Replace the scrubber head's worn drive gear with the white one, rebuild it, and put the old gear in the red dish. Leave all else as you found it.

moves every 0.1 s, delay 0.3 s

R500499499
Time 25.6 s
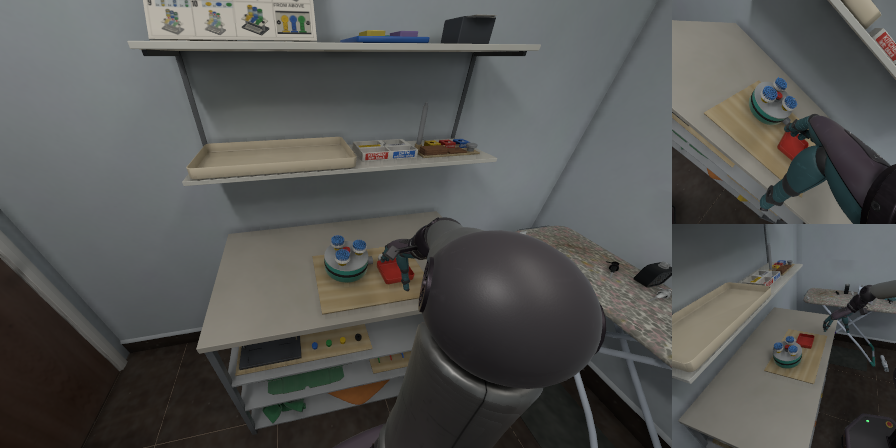C535 R540625375500600500466500594096t515488623i521606624m504606625r487607622l472604602e524533278

hold
Ri501500500r500489501l500498501
Ri502500500m501500500r500458494l502476507
Ri502500500m502500500r502437467l506446496
R501500500m502500500r503450448l507439468
Rl505462455
Rl501489465
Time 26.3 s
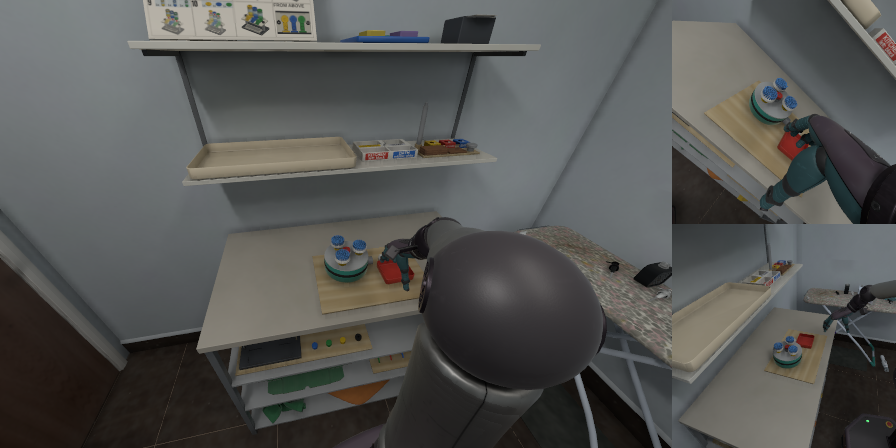C535 R540625375500600500466500594096t515488623i523605624m505606625r488562613l474576609e524533277

Rl500500486
Rr500501495l501500495
Rl501501497 B505500494
Rr500500498l501500498 B518498479
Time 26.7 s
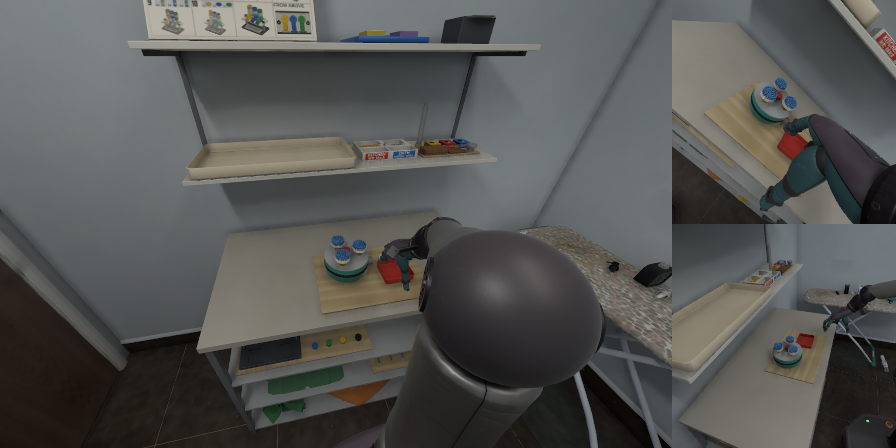C535 R540625375500600500466500594096t515488623i523606624m506606625r490539571l478538563e524533278

Rr500500499l500501499 B534496462
B545494451
B545495451
R500500500 B534496462
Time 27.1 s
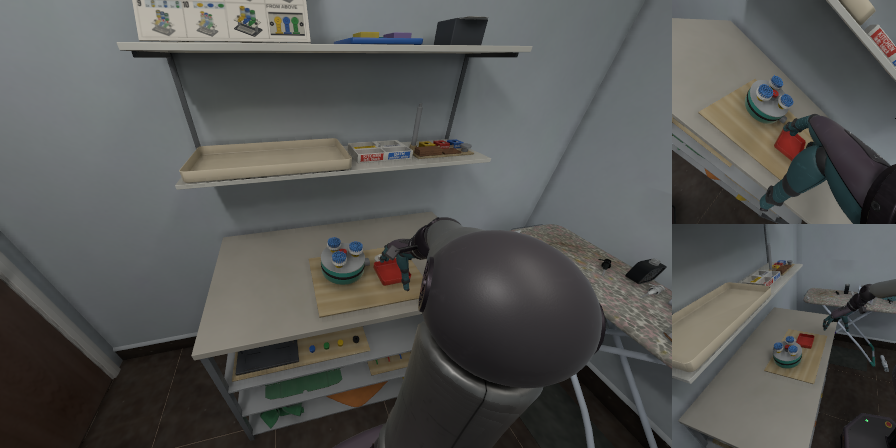C534 R540625376500600501466500594096t515488623i523606624m506606625r490540567l479538560e524533279

B516498481
hold
hold
hold
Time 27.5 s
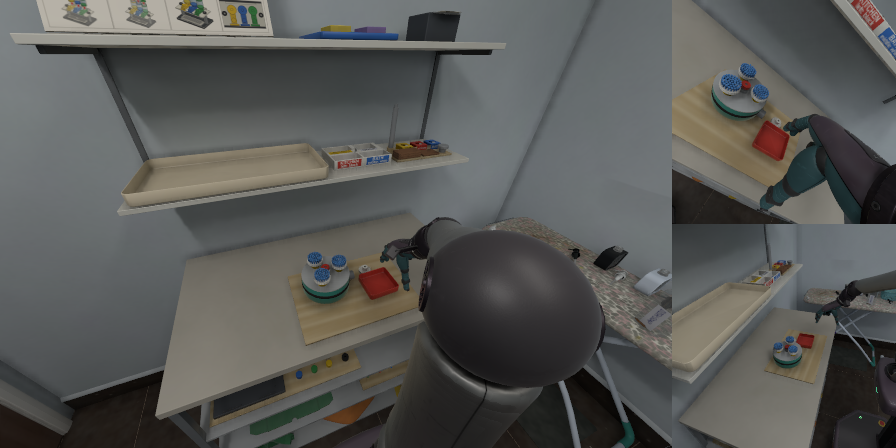C535 R540626374500600499466501594096t515488623i523606624m506606625r490540566l479539560e525533275

hold
hold
hold
hold
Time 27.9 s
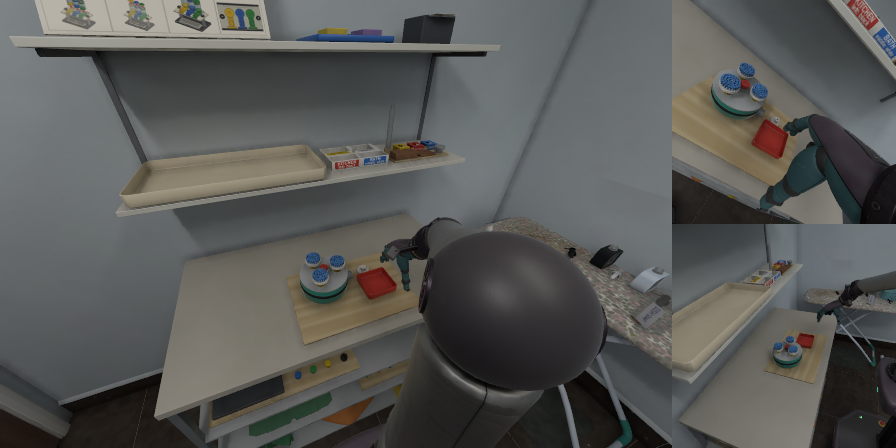C535 R540625375500600500466500594096t515488623i523606624m506606625r490540566l479539560e524533278

R492501502500498500500t500504501i500494501m500495500
R481502505500495500500t500512501i500485501m500488500
R463505511500491500500i501486501m500488500
R448507515500488500500t500512500i501491500m500488500
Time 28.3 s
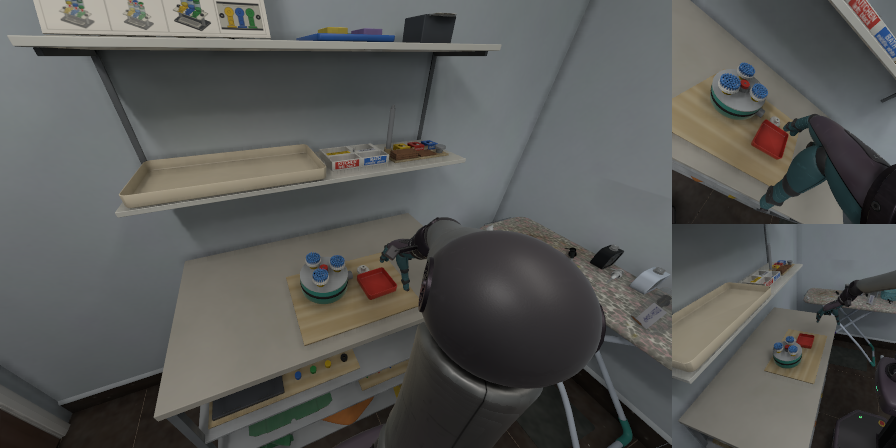C535 R539625375500600500466500594096t515489623i523604625m506605625r490540566l479539560e524533278

R438508518500486500500t500505500i500496500m500495500
R434509519500484500500i500501500m501500500
R432509519500484500500t500511500i499495500m500495500r500500499l500500499
R431509519501484501500t500502500i500501500m500499500
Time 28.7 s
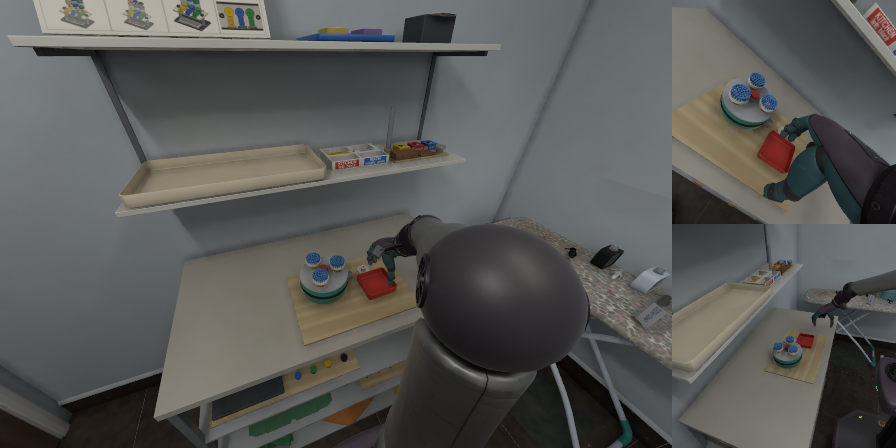C535 R525627380500600500455500589072t515503624i524589626m506590625r490540566l479539560e524533281

R431509519501484501500t500513500i500494500m500493499r500500498l500500499
R433508519501484501500t500496500i500501500m500500499r500500501l500500501
R437508518500485500500t500496500m500501500r500500501l500500501
R443507516500486500500
